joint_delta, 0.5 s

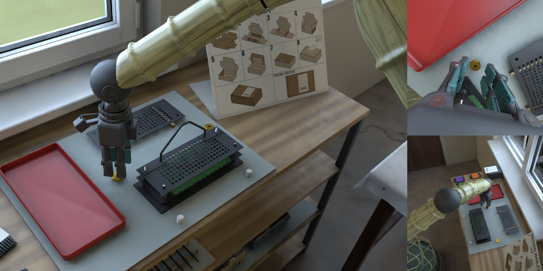R joints 130 15 30 94 -42 -52 11, 795 -102 66, 0 0 -100, 48 -88 0, 37. Torso joints 526. Base. Camera 283 406 798, 37 -65 -66, -82 -57 9

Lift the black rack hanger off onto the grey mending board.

R635459387545671507956500 B500500500
